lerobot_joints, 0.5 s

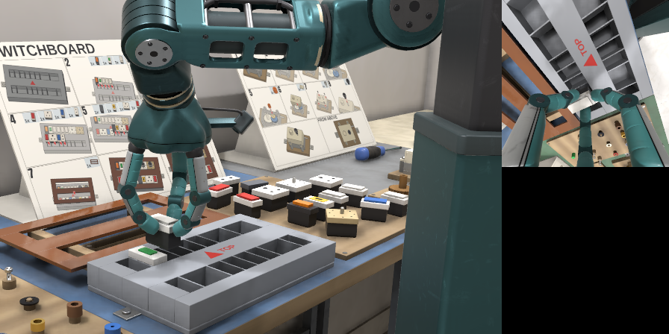R joints -92 10 80 -39 -101 -76, 137 337 74, 1 0 -100, -96 27 -1, 22, tips 0 -20 152, 16 9 151, -17 10 152. Torso joints 843. Base. Camera -674 336 340, 97 -11 -23, -11 -99 4
{"j1.pos": -92.3, "j2.pos": 10.1, "j3.pos": 79.8, "j4.pos": -39.3, "j5.pos": -101.2, "j6.pos": -75.9, "grip.pos": 15, "thumb_x.pos": 0.0, "thumb_y.pos": -19.7, "thumb_z.pos": 151.6, "index_x.pos": 16.2, "index_y.pos": 9.4, "index_z.pos": 151.5, "middle_x.pos": -17.0, "middle_y.pos": 9.8, "middle_z.pos": 151.7, "t1.pos": 843.0, "forward.pos": 0.0, "left.pos": 0.0, "turn_left.pos": 0.0}

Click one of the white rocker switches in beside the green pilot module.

{"j1.pos": -92.4, "j2.pos": 10.6, "j3.pos": 75.0, "j4.pos": -38.9, "j5.pos": -97.8, "j6.pos": -73.1, "grip.pos": 5, "thumb_x.pos": 0.0, "thumb_y.pos": -7.8, "thumb_z.pos": 145.9, "index_x.pos": 3.2, "index_y.pos": 1.4, "index_z.pos": 144.5, "middle_x.pos": -3.0, "middle_y.pos": -2.2, "middle_z.pos": 143.7, "t1.pos": 843.0, "forward.pos": 0.2, "left.pos": 0.0, "turn_left.pos": 0.0}
